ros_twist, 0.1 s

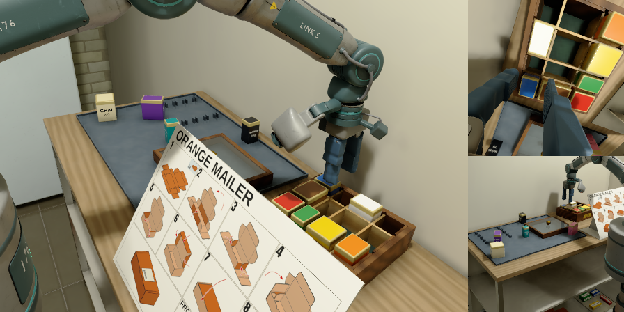R 769 -50 123, 1 -1 -100, -96 -27 -1, 49. Base. Camera 282 -564 565, 38 77 -51, 91 -42 4

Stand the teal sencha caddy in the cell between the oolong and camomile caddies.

twist: {linear: {x: -0.105, y: 0.215, z: 0.008}, angular: {x: -0.01, y: 0.00, z: -0.09}}
gripper: {position: 0.049}
cmd_vel: {linear: {x: 0.000, y: 0.000}, angular: {z: 0.00}}
